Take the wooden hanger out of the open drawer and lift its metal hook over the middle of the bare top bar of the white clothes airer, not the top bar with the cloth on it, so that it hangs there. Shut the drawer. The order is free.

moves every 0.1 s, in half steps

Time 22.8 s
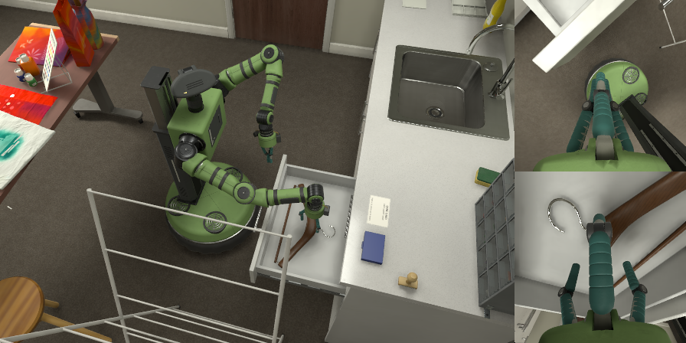C555 R548894453505600498430502429089e476845460 L501888532509593464457471414002e505797611

hold
R500508500
R501514498
R501528496
R501538496502500501500
R501546493
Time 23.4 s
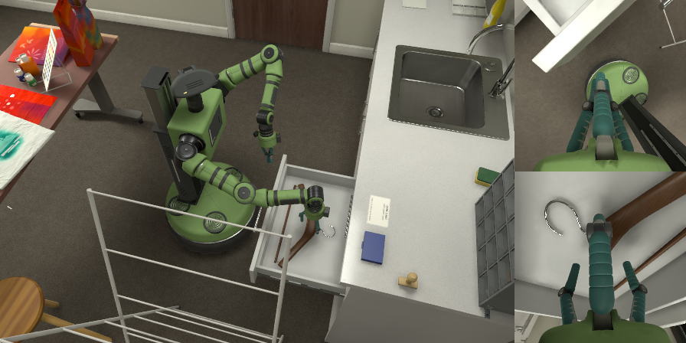C555 R548898452504600498430502429089e476846461 L501888532509593464457471414002e505797611

R501548496
R501544496
R501536498
R501526498
R500516500
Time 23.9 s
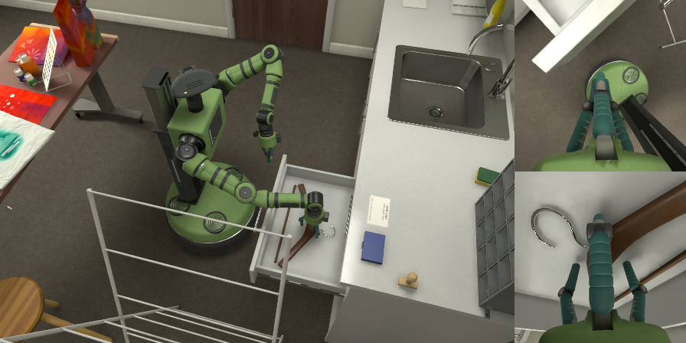C555 R548906452504600499430502429089e477849462 L501888532509593464457471414002e505797611

R500508500499500502500
R500504500
hold
R500500500500500500460
R500500500500500500460
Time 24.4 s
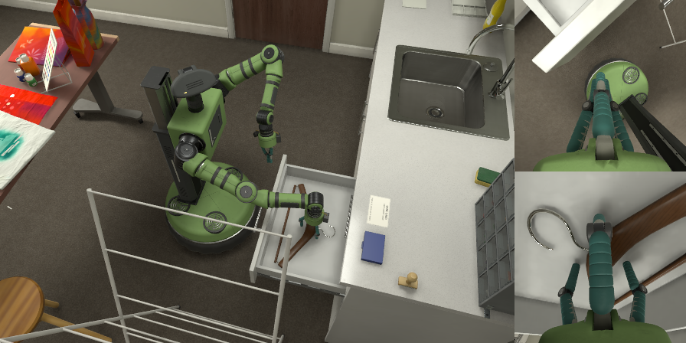C555 R548907452503600499430501429087e477849463 L501888532509593464457471414002e505797611

R500500500500500500460
R500500500500500500460
R501504498500500500490
R501502498500500500490
R501502498501500498490
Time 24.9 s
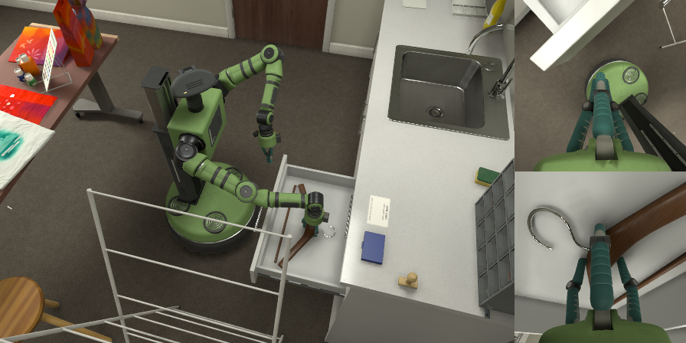C555 R548907452503600499430501429063e478849464 L501888532509593464457471414002e505797611

L500500500
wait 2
R500498500
R500490500
R497472500
R496450502
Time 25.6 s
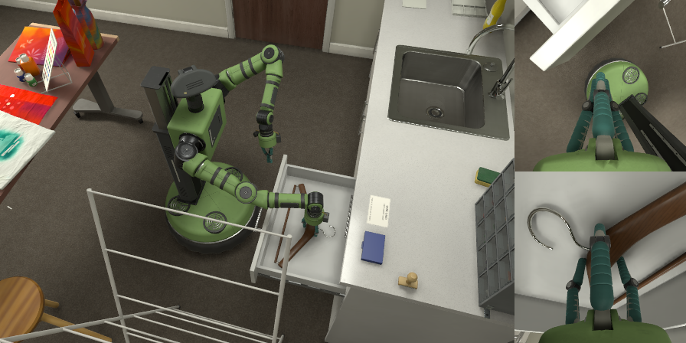C555 R548906451504600499430502429063e477849462 L501888532509593464457471414002e505797611

R493424502
R492406504
R488394503
R485390503
R486398504
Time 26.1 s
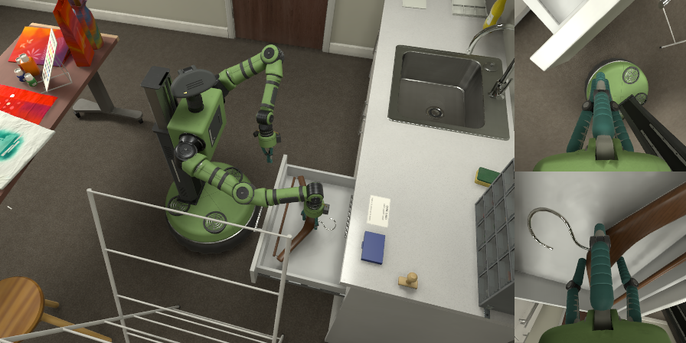C555 R547887452504600499430502429063e475842458 L501888532509593464457471414002e505797611

R488412503
R492434504
R494456501
R497476500
hold
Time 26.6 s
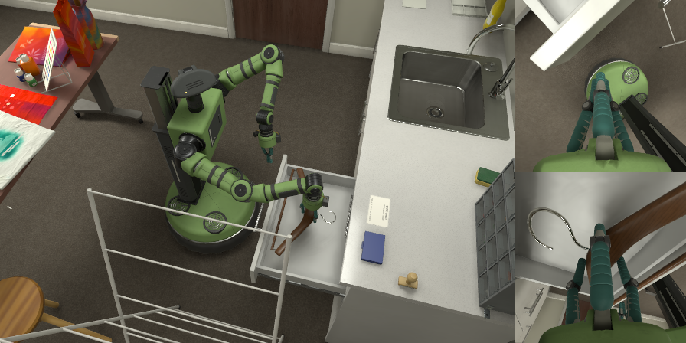C555 R545874452504600499430502429063e475836457 L501888533509593464457471414002e505797611

hold
hold
R496494502502498501500
R491486505504498501500
R481472511511494499500
R472460516517492498500
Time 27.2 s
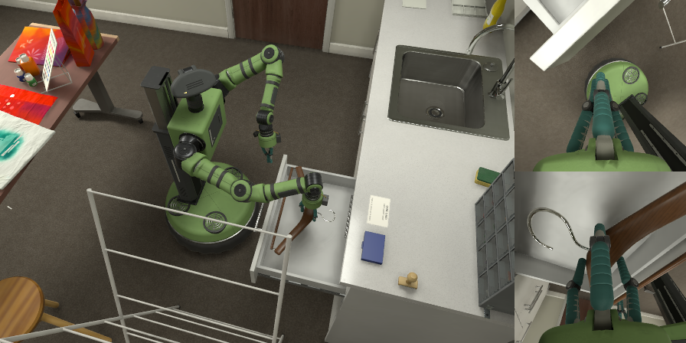C555 R544871453504600502431504428063e475835456 L501888532509593464457471414002e505797611

R460444524524490496500e466488455
R451432530529486495500e457478448
R440418537537484496500e448466443 Le501496498
R434410542542480495500e446462446
R431408545544478496500e446456452
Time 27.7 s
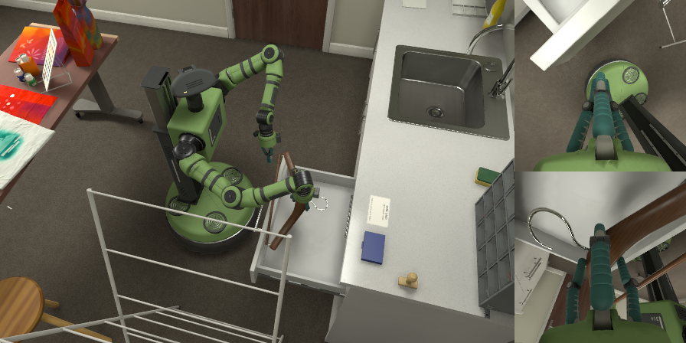C555 R534857459507597523439522424063e466831445 L501888533509593464457471414002e505797611

R431406545544476496500e444456458
R433408546544476496500e447450463
R431410545544476496500e451464469
R434412545544476496500e465478477
R435414543541474497500e474492484
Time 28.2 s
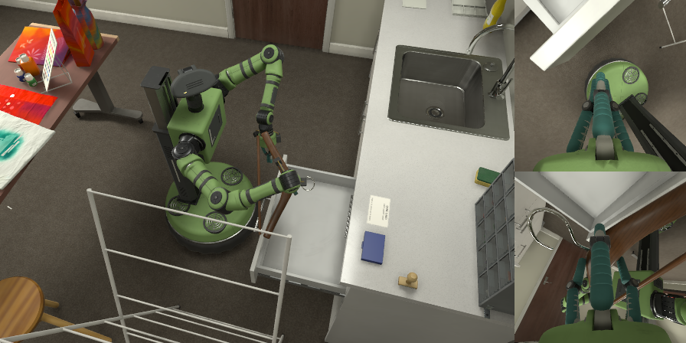C555 R519839468503585552453547426063e456823437 L501888533509593464457471414002e505797611

R438416540541474497500e482494488
R437420537541474497500
R437422534541474497500
R438424533541474497500
R439426531541472497500
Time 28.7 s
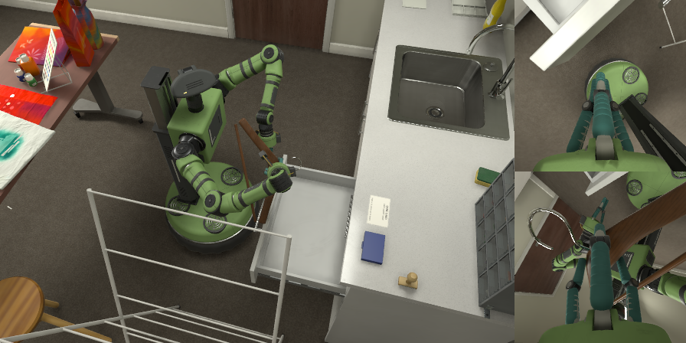C555 R506822476494567574467569435063e452823435 L501888532509593464457471414002e505797611

R441428530541472497500
R442430525541472497500
R441432522539472496500
R442434518539472496500
R444436516539472496500
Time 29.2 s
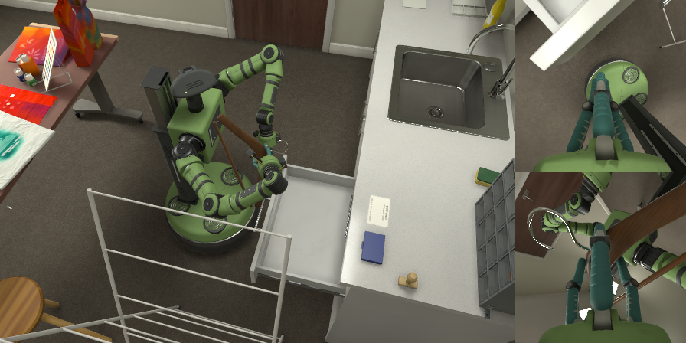C555 R494808481479544587481586453063e451825434 L501888532509593464457471414002e505797611

R444438512539472496500
R445438508541472494500e495512496
R446440503539472493500
R448442502539472493500
R447444499538472494500
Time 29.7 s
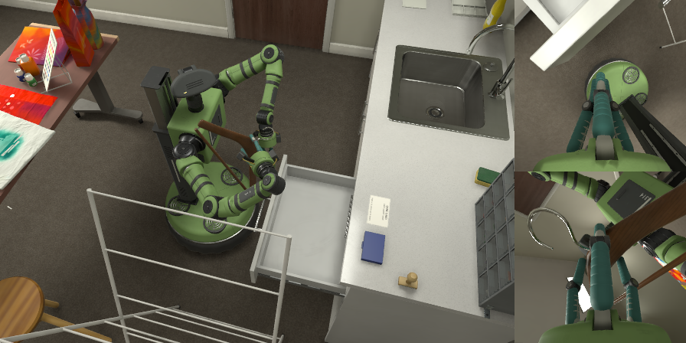C555 R482795483462520591493597476063e450828433 L501888532509593464457471414002e505797611

R448446495538472494500
R447446489539472493500
R448448485537472491500
R451450481537470491500
R452452477537470491500
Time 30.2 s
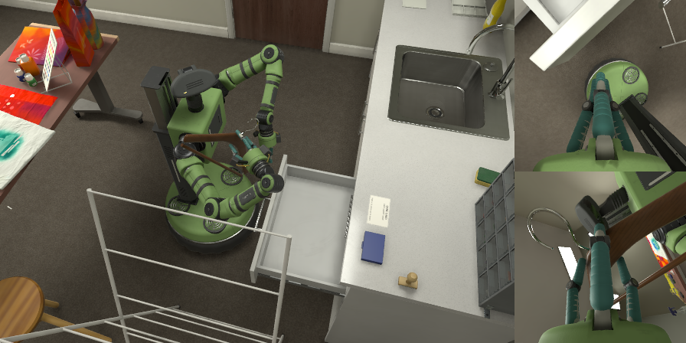C555 R472784481445498583501600503063e451832434 L501888532509593464457471414002e505797611

R453452473537470491500
R452454467536470490500
R453456463536468490500
R456458460535468492500
R456460455535468492500
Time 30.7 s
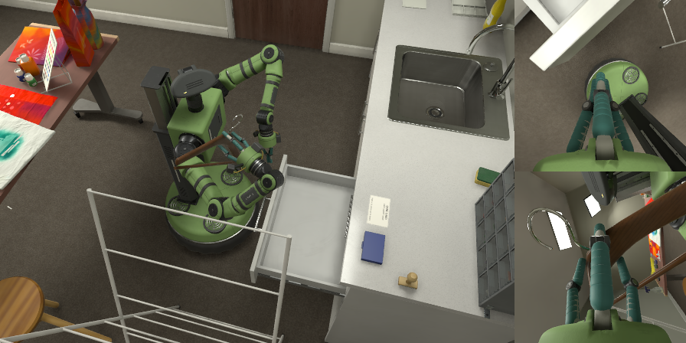C555 R462774474427482566504596529063e455835436 L501888532509593464457471414002e505797611

R456460450534468489500
R457464445534468489500
R458464441534466489500
R460466438532466489500
R460468432532466489500e530502524
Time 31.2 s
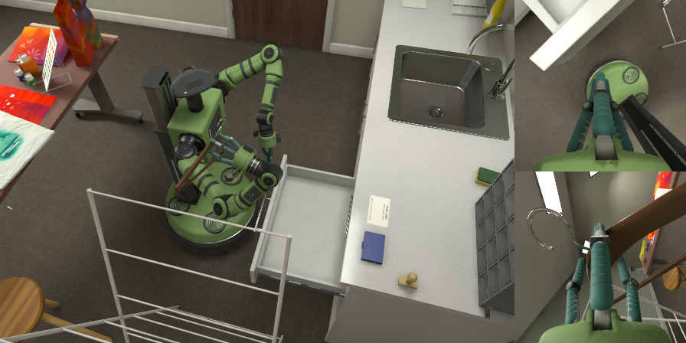C555 R453767462413475542501585553063e459836439 L501888532509593464457471414002e505797611

R460470428530466488500
R461472423530464488500
R464472420530464488500e532490528
R463474415529462490500e532490531
R464474410529462490500e529482528
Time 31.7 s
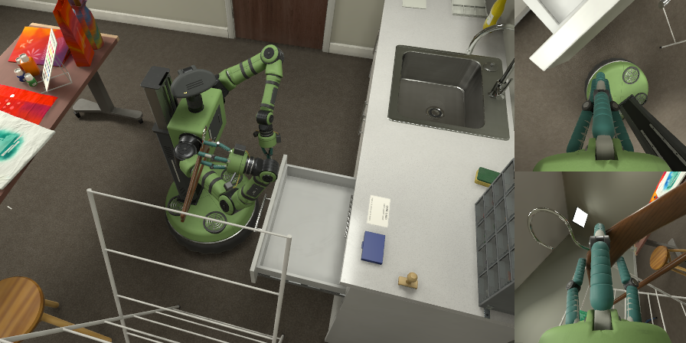C555 R445761446404477513493572569063e465834445 L501888532509593464457471414002e505797611

R467476407527462488500e519476521
R468478403527462488500e515472517
R467480400524460489500e510466510
R470480397524460489500
R472482394523460487500
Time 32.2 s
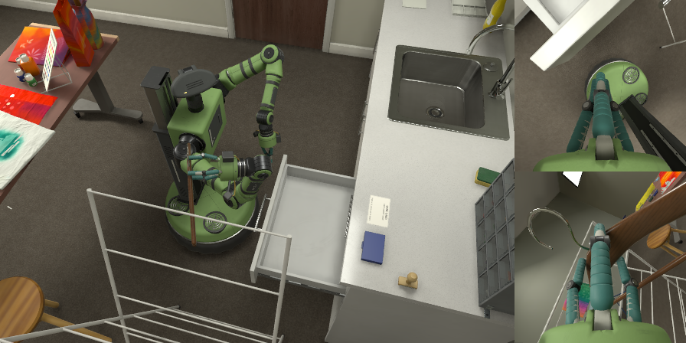C555 R438756426403486482478559577063e468828448 L501888532509593464457471414002e505797611

R473484396522460489500
R476486402519464489500
R481488418515468491500
R485490432511474493500
R490492451508482496500e491478495
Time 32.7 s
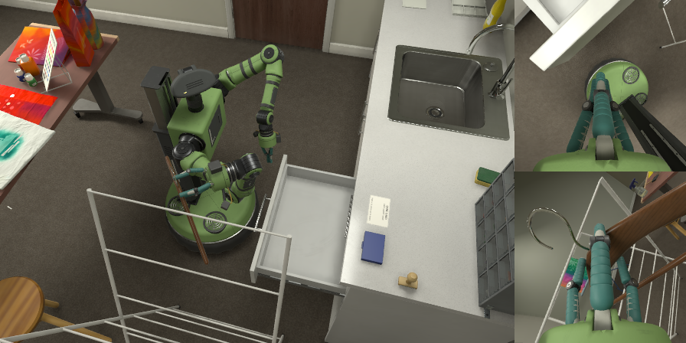C555 R434753406409497458463551577063e469820450 L501888532509593464457471414002e505797611

R492494468504488498500
R495496483503494500500
R498498493
hold
hold
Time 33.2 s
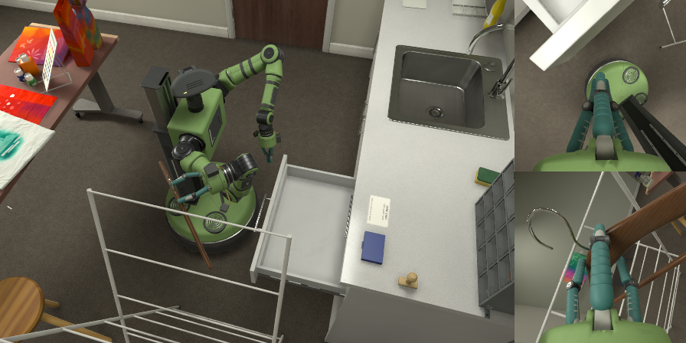C555 R433753402412499453459550576063e468819449 L501888532509593464457471414002e505797611

R502500494
R506500487
R512502472
R520504459500500497500
R525506446
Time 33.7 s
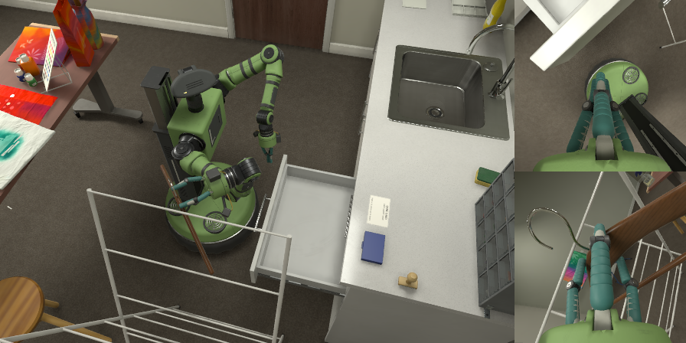C555 R435753397412500453459550576063e467817449 L501888532509593464457471414002e505797611

R529510438
R529514438
R526518444
R523524455
R517528465
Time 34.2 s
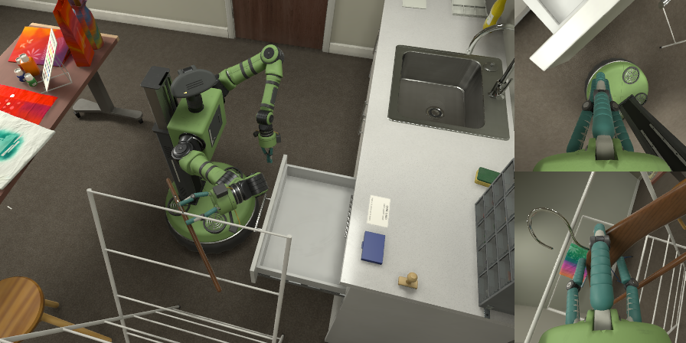C555 R440757386412500453460550576063e464811448 L501888532509593464457471414002e505797611

R514532476
R510534485
R506534492
R502530497
R501524498
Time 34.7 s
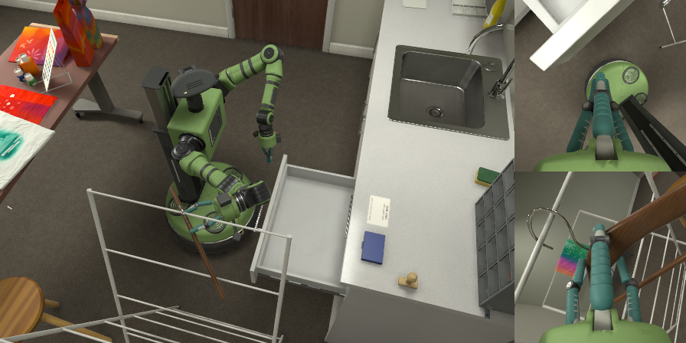C555 R442764383412500453459550576063e465816447 L501888532509593464457471414002e505797611

R498520499
R500514500
R500510500
hold
hold
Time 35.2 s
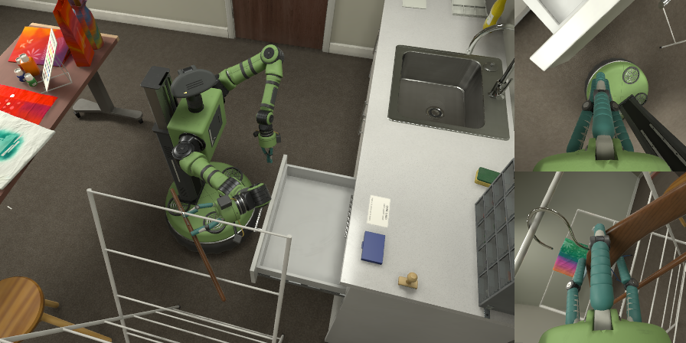C555 R442766383412500453459550576063e465819446 L501888532509593464457471414002e505797611

hold
R499500502500500500527 L503500500
L508500496
L518502494498498499500
L527502491497496498500
R506500502 L540502486497494495500
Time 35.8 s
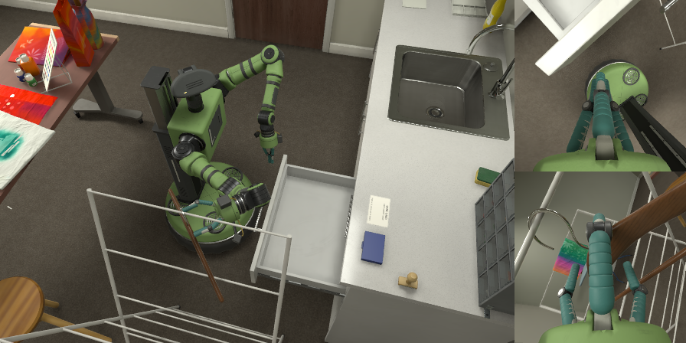C555 R442766383412500453459550576090e465819446 L503888532510592463458470414002e505797611

R512500504 L551502484497494495500
R523500510 L562502480496490492500
R532500518 L573504479495488491500
R543502526 L585502473493484487500
R552504534500496500512 L600502470489480481500e516534490
